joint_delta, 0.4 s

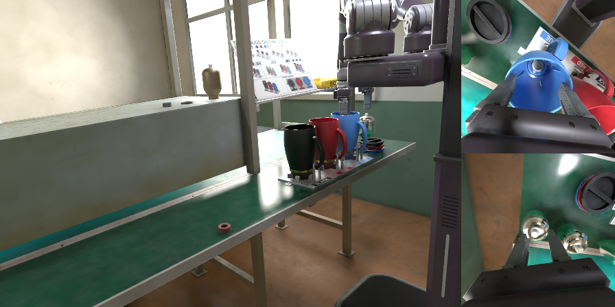R joints 42 65 18 56 0 41 -63, 437 -532 933, -1 1 -100, -35 94 1, 40. L joints -51 65 0 88 -1 28 76, 349 -169 946, 0 1 -100, -41 91 1, 86. Torso joints 868. Base. Camera -418 1100 1197, 75 -61 -25, -64 -76 -9

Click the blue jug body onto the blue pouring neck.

R500502499497500502500500 L500512502490500496500502 B500500500
